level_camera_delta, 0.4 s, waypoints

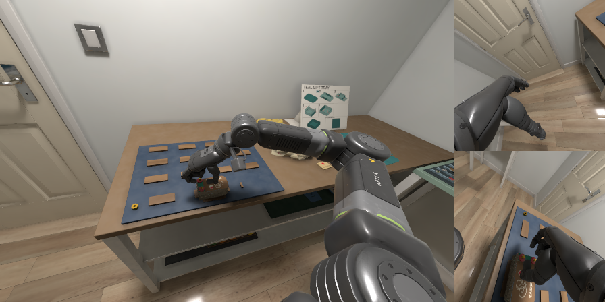R -40 383 315, 0 100 0, -100 0 -2, 17, tips 17 25 106, 17 69 108, 6 44 74, -10 40 66, -22 39 59. L -554 181 -104, 0 100 0, 61 0 -80, 96, tips 15 12 123, 21 -106 124, 4 -106 125, -13 -107 122, -28 -104 102. Base. Head -38 30. Camera 470, 7 61 79, 99 -11 0

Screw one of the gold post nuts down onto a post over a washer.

R500491500500499500501t500499501i499501501m500500500r500500500l500500500 L500500500
